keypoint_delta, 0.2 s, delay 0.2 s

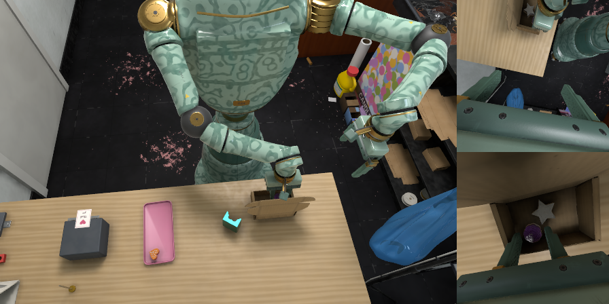R 183 1010 400, 2 98 -17, -100 0 -10, 42. L 358 781 434, -18 98 -2, -10 0 99, 110. Base. Camera 1046, 0 87 49, 100 0 0

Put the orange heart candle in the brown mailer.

R465440500 L500500500
